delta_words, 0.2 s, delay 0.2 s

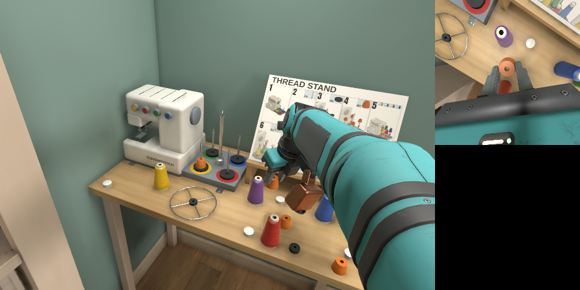R 183 478 626, -11 94 31, 94 0 35, 30. Base. Camera 632, 2 51 86, 100 -4 0

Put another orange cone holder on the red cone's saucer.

R left 65 up 49 away 88 cw 1 tipleft 1 close 6 B500500500
